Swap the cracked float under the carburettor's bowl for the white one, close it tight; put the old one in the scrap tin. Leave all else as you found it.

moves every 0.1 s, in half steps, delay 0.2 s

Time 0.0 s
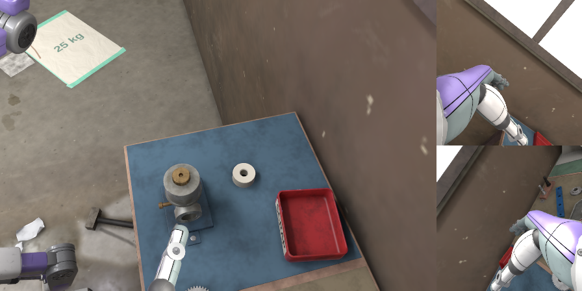C556 R502584270548530582574536443096t515488623i521606624m504606625r487607622e451604185 L463572394565537434430496429096t515512623i521394624m504394625r487393622e386624409

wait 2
Li501500500r500511501
Li502500500m501500500r500542494
Li502500500m502500500r502563467
Lr503551448
Lr503523456
hold
Lr500500492
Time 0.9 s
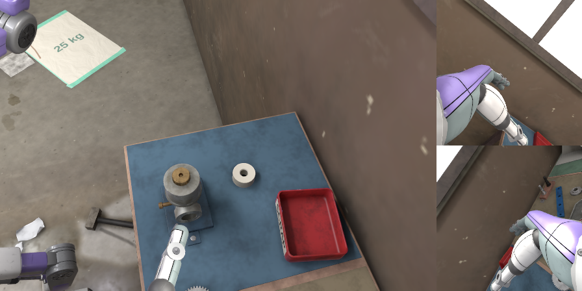C556 R502584270548530582574536443096t515488623i521606624m504606625r487607622e451604185 L463572394565537434430496429096t515512623i523394624m506394625r490460581e386624409

Li501502501
R500500488500504500500 L504504490504504502500t500494501i500509501m500506500
R500500468500508500500 L510510472512508504500t500489501i500514501m500512500
R502500444500516500500 L516516452520514506500t500489501i500512500m500512500
R504500424500522500500 L520522436526518508500t500488500i500510500m500512500
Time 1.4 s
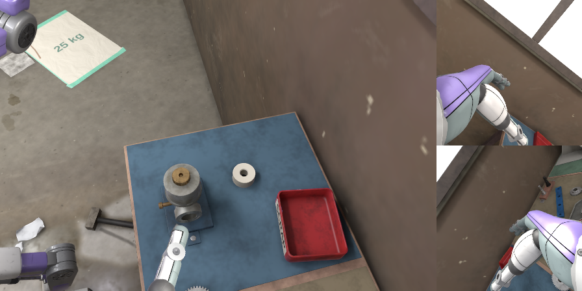C556 R502584268550530581573536442096t515488623i521606624m504606625r487607622e448603183 L463573392564539434429496430095t515509624i523401626m506397625r490460567e387623409

R504500412500524500500 L524524430530522508500t500487500i500511500m500512500
R502500408500526500500 L524526428530522508500t500488500i500511500m500512500
R502498414500524500500e382410466 L524526428530522508500t500493500i500504500r500499499
R502500426500522500500e406430484 L524526428530522508500t501487499i500504499m500505499r500499498
R504500438500518500500e434458494 L528528422528522510500t500499500i500503500m501502500r500500499e560484486
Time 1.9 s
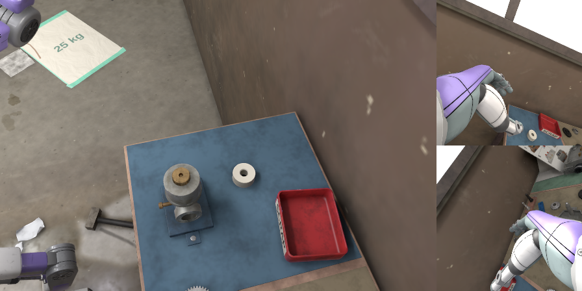C556 R504584249564529571561536430096t515488623i521606624m504606625r487607622e428590171 L468579377550558436419506442059t515491624i523418626m506416625r490460567e391619410

R502500456500512500500e458476498 L530532414526520508500t500501500i500501500
R502500472500508500500e478488500 L532538404528520508500t501485497i500509499m500510498r500500499
L532540400528520508500t500498500i500501500m500502500r500500501
L532540402528520508500t500489499i500506499m500505499r500500499
L530540406530522508500t499507501i500496500m500497501r500500501
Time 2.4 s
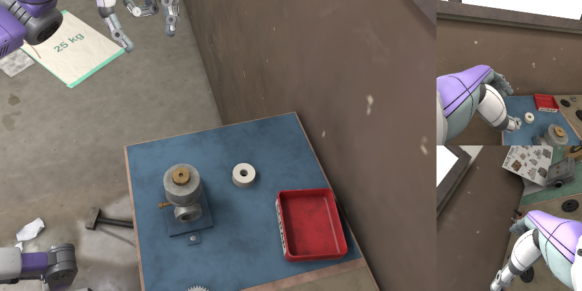C556 R505584234573529561551536422096t515488623i521606624m504606625r487607622e411579169 L475588355533577446408512461046t516483624i523423625m507422625r490460565e406614406

L528538414530522510500
L526536424530522510500i500496501
L522534432530522508500
L518532442530522508500e540468468
L516530450530522508500e530460478
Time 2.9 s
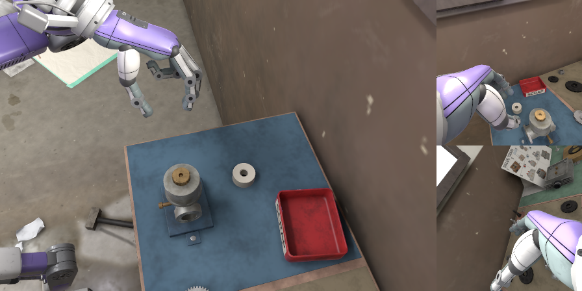C556 R505584234574529561550536422096t515488623i521606624m504606625r487607622e411579169 L482599332516592464402511484045t515482624i523423625m506423625r490460566e426610394

L512528462528522508500
L508524470526520508500
L506520480524518508500e520478478
L504516488520514506500e510472490
L502510494514510504500e502474500
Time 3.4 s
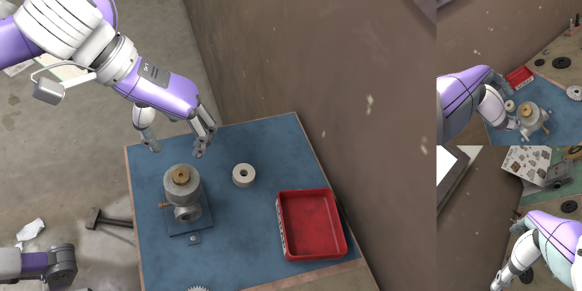C556 R505584234574529561550536422096t515488623i521606624m504606625r487607622e411579169 L486607321504599488400505506046t515483624i523422626m506423625r490460566e435602386

L502506498508506502500
hold
L500500500
hold
hold
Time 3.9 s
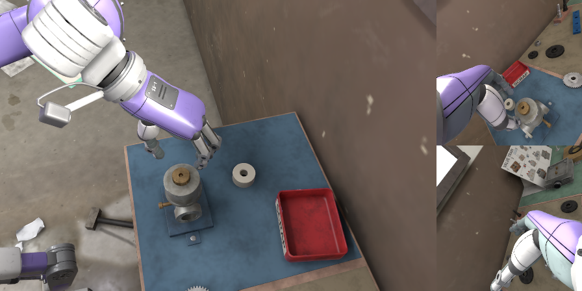C556 R505584234574529561550536422096t515488623i521606624m504606625r487607622e411579169 L486610320500600500401500514046t515483624i523422626m506423625r490460566e436597385

L500502498t500499500i500501500
L500516490t500497500i500502500m500501500
L500530482t501487499i500506499m500505499r500500498
L500532484t500498500i500502500m500501500r500500501
L500528490t501490498i500506499m500505499r500500498
L498526494t500501501i500501501m500501501r500500501
L500524498t500499501i500504500m500504501
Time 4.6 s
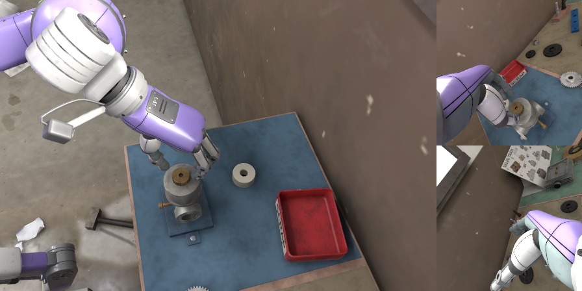C556 R505584234574529561550536422096t515488623i521606624m504606625r487607622e411579169 L486615317500600500401500514036t515476624i523426625m506426625r490460566e437601383

L500514500t499500501i500504500m500503501
Lt500497500i500506500m500505500
Lt500496500i500505500m500505500
Lt500496500i500505500m500505500
Lt500496500i500505500m500505500
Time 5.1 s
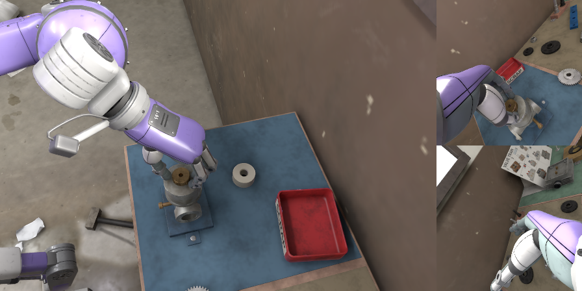C556 R505584234574529561550536422096t515488623i521606624m504606625r487607622e411579169 L486619316500600500401500514026t515473624i524433625m506432625r490460566e436603384

Lt500501500i500505500m500501500
Lt500492498i500504499m500504498
Lt501480494i499508497m499510496r500500497
Lt502477492i498509496m499511495
L500500502500492500500r500500497
L502500506500480500500t501478493i498510497m500512496r500500497
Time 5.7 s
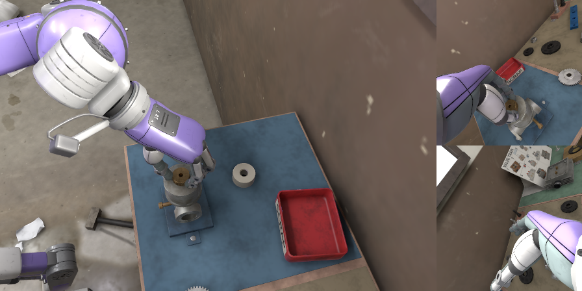C556 R505584234574529561550536422096t515488623i521606624m504606625r487607622e411579169 L486619316500600500401500514019t516471624i524438625m506435625r490460564e436603384

L502500504500468500500t501477492m500512495e510480488
L500500504500456500500t500474491i498513496m500513495r500500497e512454486
L500500504500438500500t501471489i498514495m500515494r500499497e516430478
L500500504502422500500t501470488i498515495e518408468
Re500500500 L500500502502412500500r500499497e520400450
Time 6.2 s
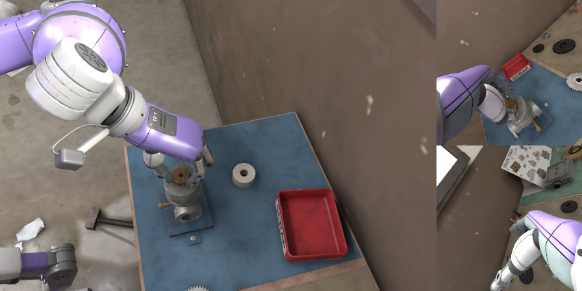C556 R505584234574529561550536422096t515488623i521606624m504606625r487607622e411579169 L486619316500600499401500488018t517470624i524438625m506435625r490460560e439595380

L500500504500410500500t500471488m499516493e516402438
L500500504500408500500e512410430
L498500504502408502500r500499499e508420424
L498500504502408502500e502428424
L496500504500412500500e498438426
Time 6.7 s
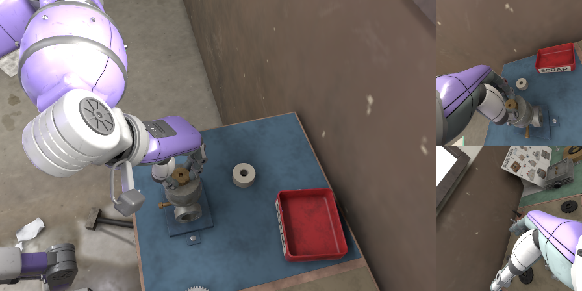C556 R505584234574529561550536422096t515488623i521606624m504606625r487607622e411579169 L486619316500600499433500426018t516470624i525439625m507435625r490458557e443575368

L496500502500444500500
hold
L496500502e498494498
hold
hold
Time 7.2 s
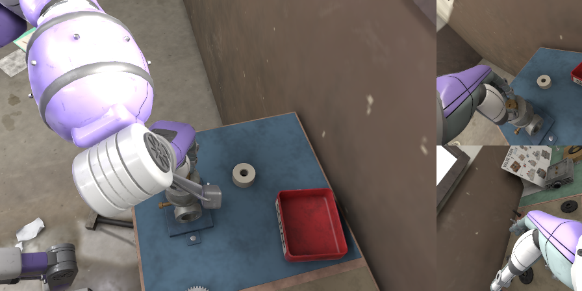C556 R505584234574529561550536422096t515488623i521606624m504606625r487607622e411579169 L487619317500600500485500401018t516470624i525439625m507435625r490457556e443563354

L498500500500500500500
hold
hold
hold
L500500500500500500500
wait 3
L498500500t502471489i497513495m499515494r500499500
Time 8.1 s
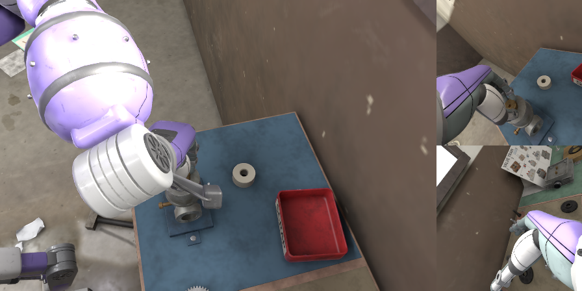C556 R505584234574529561550536422096t515488623i521606624m504606625r487607622e411579169 L487619316501600500485500401018t516470624i525439625m507435625r490457556e443562354

L496500502500498502500t501486496i498506498m499507498
L496500502500496502500t500501500i499500500m500501500r500501500e496490496
L496500502500500502500i500499500m500499500r500501500e492482494
L496500500500510500500t499501500i500499500m500498500e490482502
L496500500500548500500t499501500i500498500m500497500e484484530
L498502502500588500500t499502500i500498500m500497500
L498500502500610500500t499506499i500492499m500495499r500501504
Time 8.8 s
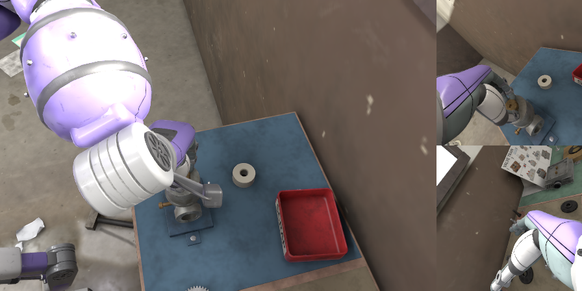C556 R505584234574529561550536422096t515488623i521606624m504606625r487607622e411579169 L486619317500600500484500401023t517473625i525437626m507434626r490458556e442560353

L500500500500614500500t499505499i499493499m500497499r500502506
L500500500500614500500t499502500i499495500m500499500r500502507
L500500500498614500500i499499500r500501506
L500500500498614500500e454542594
L500500500500612500500i500501500
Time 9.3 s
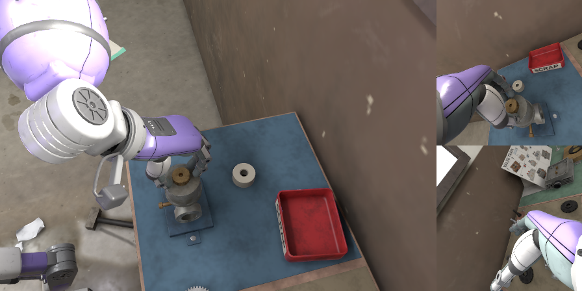C556 R505584234574529561550536422096t515488623i521606624m504606625r487607622e411579169 L486619317500600501407500463034t515478624i524429625m507429625r490460563e432563379

L500500500500610500500r500500501
L500500502498602502500
R500500500 L502500502498600502500e494548524
L502500500498600500500e512566510
L502500500498602500500e532578490
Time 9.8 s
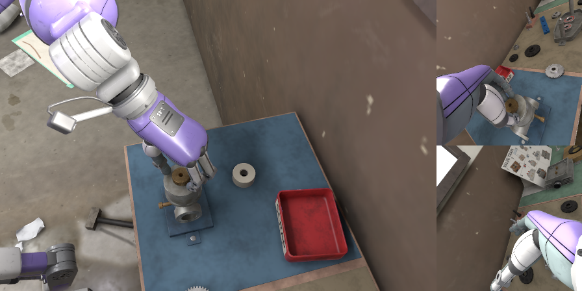C556 R505584234574529561550536422096t515488623i521606624m504606625r487607622e411579169 L486619317500600501418499557033t515477625i524430625m507430625r490460566e425576393

L502502500500606502500
L502502500500612500500
L500500498500614500500
L500500500500616500500t500494500i500504500m500505500
L500502500500614500500e556492406
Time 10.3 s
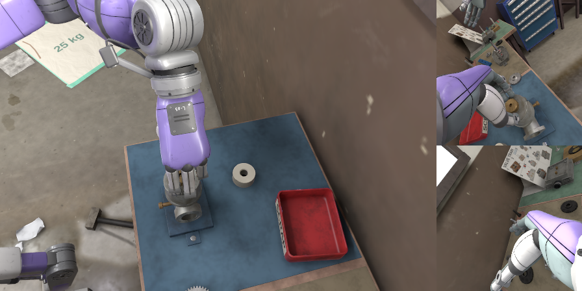C556 R505584234574529561550536422096t515488623i521606624m504606625r487607622e411579169 L486619317500600500500500600033t515477625i524430625m507430625r490460566e437590384

L500502498502594500500t500494500i500505500m500506500e542476416
L500498498502554500500t500499500i500505500m500506500
Lm500506499e504482482
Lt499499499i500505500m500501499
L500500502504476498500i500505500
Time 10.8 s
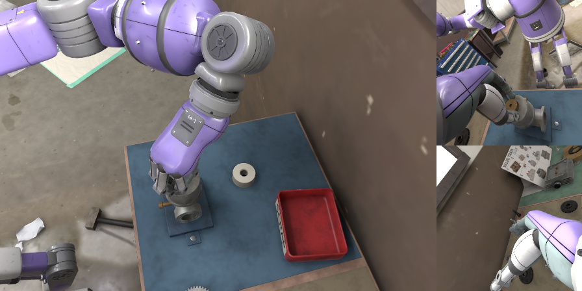C556 R505584234574529561550536422096t515488623i521606624m504606625r487607622e411579169 L486619317499600498569502573023t516474625i524436625m507436626r490460566e445587368

L502502502502432500500t499494499i499501500m500504499
L502500502502400500500t500489498i499502499m500506499r500499498
L500500502500388500500t501485497i498504498m499508498r500500497
L500500502500384498500t502487497i499506498m499508497r500500497
L500500502500384498500r500500497e438468570
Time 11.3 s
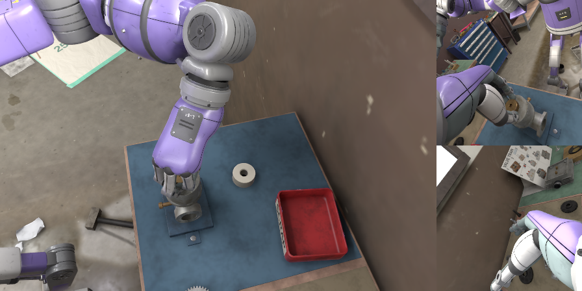C556 R505584234574529561550536422096t515488623i521606624m504606625r487607622e411578169 L486619317500600501524499597021t515472625i524437626m507437626r490460565e437588383

L500500500500388500500r500500497
L500500500498396500500r500500497
L500500502498398498500e472444510
L498500500500400498500r500499497
L498500500500400500500
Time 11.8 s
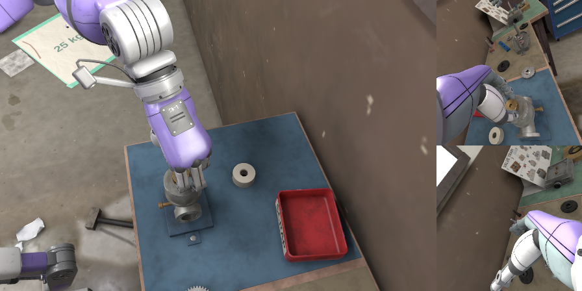C556 R505584234574529561550536422096t515488623i521606624m504606625r487607622e411578169 L486619317499600500431499573020t516472625i524437625m506437626r490460560e425577394

L500500500500396500500
L500500500502388500500t501489497r500499498e534444432
L500500500502386498500
L500500500502386498500e544458406
L500500500502386500500
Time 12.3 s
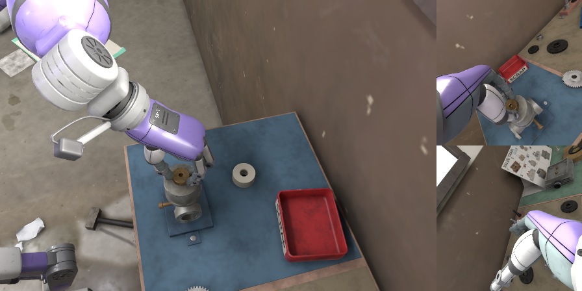C556 R505584234574529561550536422096t515488623i521606624m504606625r487607622e411579169 L486619317499600499401499486020t516472625i524437625m506437626r490458557e431564380

L498500500502384500500e540476398
L498500500502386500500e532484402
L500498500502388500500t501490498m500506498r500499500
L500498498502420500500t500496499i499502499m500503499
L500500498502464500500t500501500i500499500m500499500r500501500
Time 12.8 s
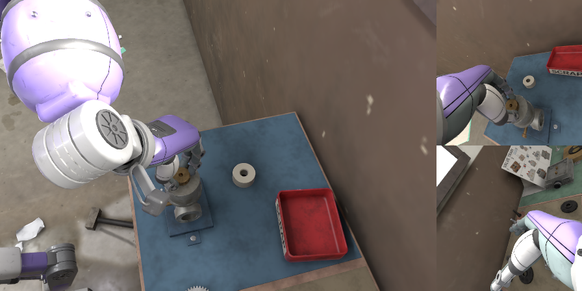C556 R505584234574529561550536422096t515488623i521606624m504606625r487607622e411579169 L486619317500600499452499412020t516472625i524437625m506437626r490458556e439559361

L498500500i500499500r500501500
L498500500500506500500t500502500i500498500m500498500
L500500500500542500500t500502500i500498500m500498500e488488524
L500500500500584500500t500504500i500495500m500495500r500500501
L500500502500606500500i500494500m500493499r500501505
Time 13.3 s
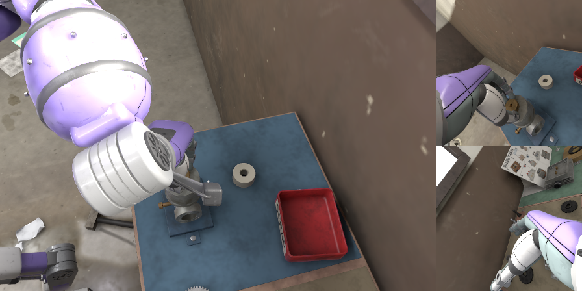C556 R505584234574529561550536422096t515488623i521606624m504606625r487607622e411579169 L486619317500600500482500402025t516474625i524435626m506435626r490458556e441560355

L500498500500612500500t500502500i500496500m500496500r500502506e462500590
L500500500500616500500t499500500m500498500r500502506
L500500500500612500500r500500505e456524596
L500500500500612500500m500501500
L500500500498614500500r500500502
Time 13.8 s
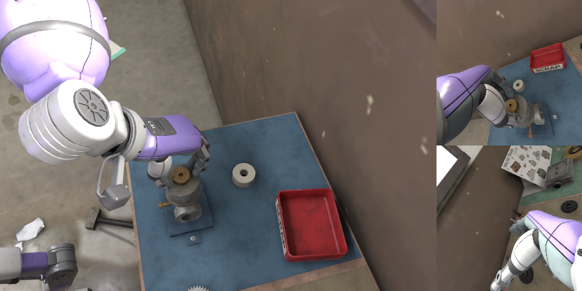C556 R505584234574529561550536422096t515488623i521606624m504606625r487607622e411579169 L486619317500600500409500460034t515477625i524429626m506429626r490460563e432561378

L500500502498610500500r500500501e464552568
L502500502498604500500r500500501
L502500500498600502500
L502500502498596502500
L502500502498598500500
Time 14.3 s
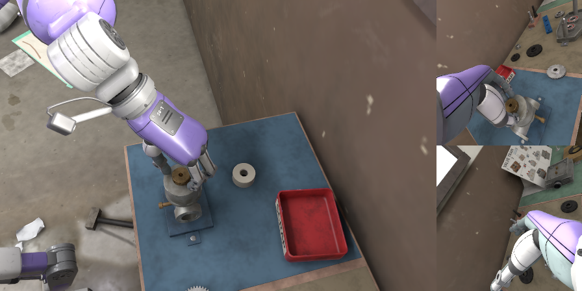C556 R505584234574529561550536422096t515488623i521606624m504606625r487607622e411579169 L486619317500600501412500547033t515477625i524429626m506430626r490460566e424571392

L502500502500604500500
L500502500500608500500
L500502498500610500500
L500502498500616500500e564516418
L500500498500616500500
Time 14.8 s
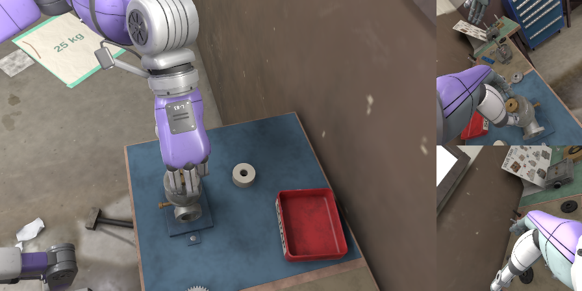C556 R505584234574529561550536422096t515488623i521606624m504606625r487607622e411579169 L486619317500600500493500600033t515477625i524429626m506430626r490460566e435587386

L500500498500604500500t500495500i500504500m500504500
L500500500502564500500t500494500i500506500m500506500
L500500502504524498500t500494500m500506500
Lt500500499i500506500m500506500
Li500506500m500503500
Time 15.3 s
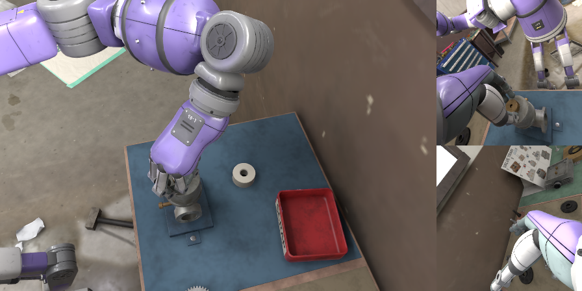C556 R505584234574529561550536422096t515488623i521606624m504606625r487607622e411579169 L486619316499600499567502575027t515474625i524433626m506433626r490460566e445588369

Li500506499m500501499
Lt500495499i499501499m500503498
L502500502500488500500t501490498i499502499m500504498r500500498
L502500502500450500500t501489498i499504498m500506498r500500497e474496550
L500500500500410500500t501492499
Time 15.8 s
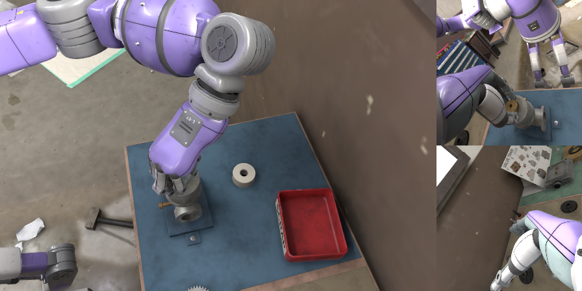C556 R505584234574529561550536422096t515488623i521606624m504606625r487607622e411579169 L486619317500600500567500574022t515474624i524437626m506437625r490460566e445588369

L500500500500388500500t500492498i499506498r500500497
L500500500498384500500t500490498m500507498r500500497e436486588
L500500502498386500500t501489497i498507498
L500498502498388500500r500500497
L500498502500392498500m500507497
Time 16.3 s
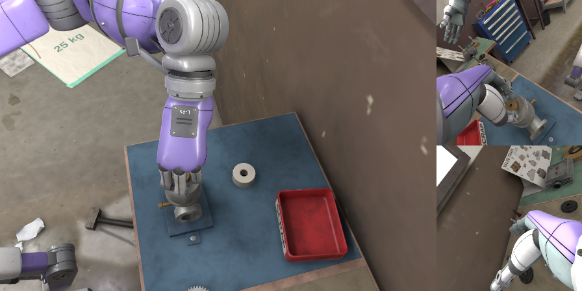C556 R505584234574529561550536422096t515488623i521606624m504606625r487607622e411579169 L486619317500600501499499600020t515472624i524437625m506437625r490460561e434586386

L500500500500398498500r500499497e468438512
L500500500498400500500
L500500502498400500500
L498500500500396500500i499506498r500499499
L498500500502390500500e530442436
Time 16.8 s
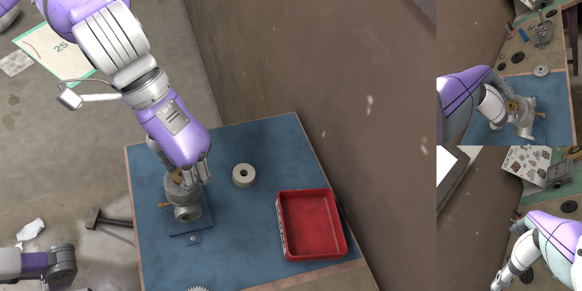C556 R505584234574529561550536422096t515488623i521606624m504606625r487607622e411579169 L486619317499600500417499556020t515472624i524437625m506437625r490459557e424573393

L500498500502386498500
L500498500502384498500r500499499e544454406
L500500500502384500500
L500498500502384500500e542478398
L498498500502386500500
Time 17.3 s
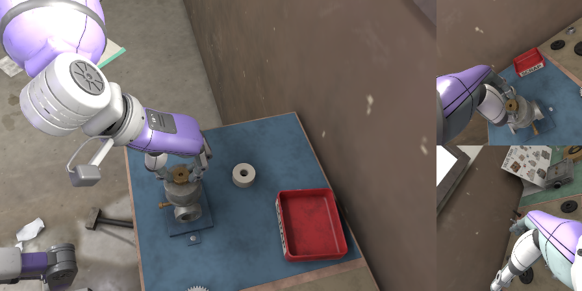C556 R505584234574529561550536422096t515488623i521606624m504606625r487607622e411579169 L486619317500600499407499463020t515472624i524437625m506437625r490458556e432561377

L498498500502386500500
L498498500502410500500t501495499i500503499m500504499e526508432
L498498498502450500500t499500500i500501500m500501500
L498498498502486500500t500501500i500499500m500499500
L500500500500502500500t500502500i499498500m500498500
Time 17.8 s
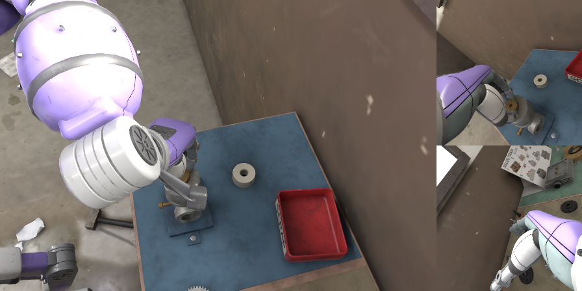C556 R505584234574529561550536422096t515488623i521606624m504606625r487607622e411579169 L486619317500600499480499402021t515472624i524437625m506437625r490457556e441560355

L500500498500530500500t500502500i499498500
L500500500500572500500t500503500i500497500m500497500
L500500500500602500500i500496500m500496500e470488572
L500500500500612500500m500497499
L498500500500614500500m500497499r500502504
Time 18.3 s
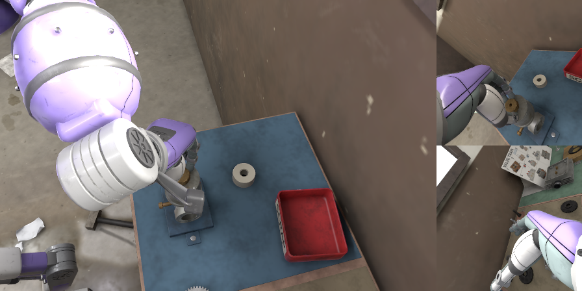C556 R505584234574529561550536422096t515488623i521606624m504606625r487607622e411579169 L486619317500600500454500411028t514476624i524433625m506433626r490457556e438558362

L498500500500614500500i500499500r500503506e456524600
L500500502500612500500i500499500m500499500r500503507
L500500502498614500500r500501506e454544588
L500500502498610502500
L502500500498604500500
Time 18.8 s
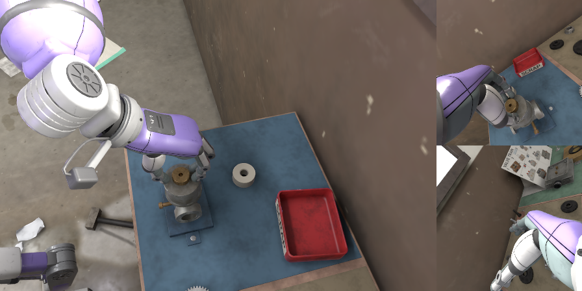C556 R505584234574529561550536422096t515488623i521606624m504606625r487607622e411579169 L486619316500600501400500494032t514477624i524430625m506429625r490460562e428565386

L502500500498598500500r500500501
L502500502498600500500
L502500502500598500500e522566500
L502502502500604500500
L500502500500612502500
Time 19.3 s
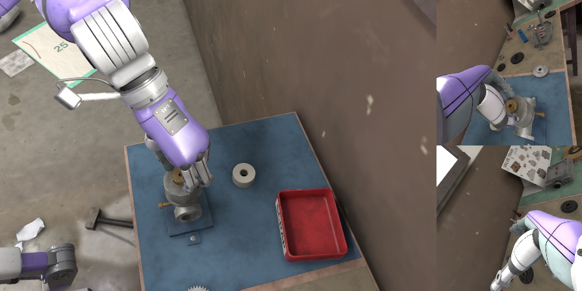C556 R505584234574529561550536422096t515488623i521606624m504606625r487607622e411579169 L486618317500600500436500577032t514477624i524430625m506429625r490460565e426580393

L500500498500614500500
L500500498500614500500t501498500i500502500m500502500
L500502500500614500500t501496500i500505500m500505500e562502408
L500502500502610500500t500496500
L500500498502574500500t500496500i500505500m500505500
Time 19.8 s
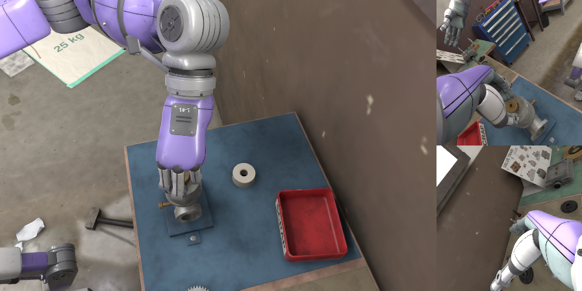C556 R505584234574529561550536422096t515488623i521606624m504606625r487607622e411579169 L486618317500600500521500598032t515476624i524430625m506430625r490460565e438589382

L500498498502534500500t500499500i500505500m500505500
Lt499501500i500505500m500505500
L500500500504492498500i500505500m500505500
L500500500504454498500t500495499i500501499m500501499e482498542
L502500502502414500500t500489498i499502499m500502499r500499498
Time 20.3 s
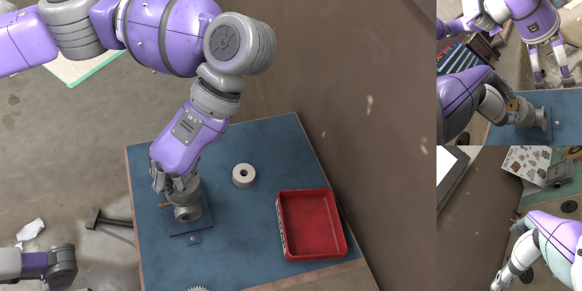C556 R505584234574529561550536422096t515488623i521606624m504606625r487607622e411579169 L486619317499600499569501572023t516475625i524437626m506437626r490460565e446588368

L502500504500390500500t501485497i499503498m500503498r500500497e442496596
L500500502500384500500t501488497i499505498r500500497
L500500500500386498500i499506498m499506497r500500497
L500500500498388498500r500500497e442466558
L498500500498390498500t502490498r500500497
